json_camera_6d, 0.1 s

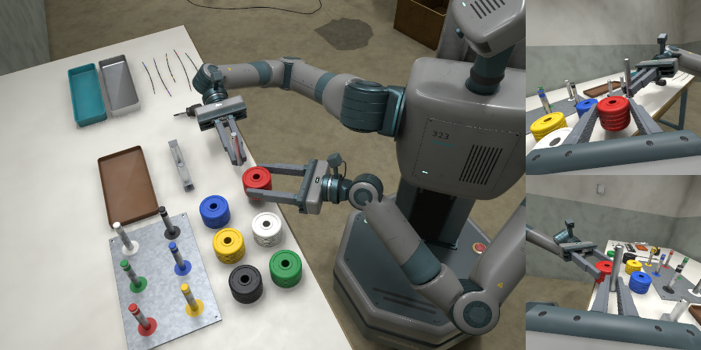R -62 -44 1086, 34 84 -41, -94 31 -15, 15. L -13 13 1051, -93 -10 35, 30 -75 59, 69. Camera 875, -9 -64 -76
{"right": {"position": [-0.062, -0.044, 1.086], "rotation": [0.002, -0.439, -0.899, -0.940, 0.306, -0.152], "gripper": 0.015}, "left": {"position": [-0.013, 0.013, 1.051], "rotation": [-0.201, -0.657, -0.726, 0.298, -0.747, 0.594], "gripper": 0.069}}

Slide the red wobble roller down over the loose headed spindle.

{"right": {"position": [-0.062, -0.044, 1.086], "rotation": [0.002, -0.440, -0.898, -0.940, 0.306, -0.152], "gripper": 0.000}, "left": {"position": [-0.016, -0.027, 1.001], "rotation": [-0.199, -0.665, -0.720, 0.385, -0.729, 0.567], "gripper": 0.059}}
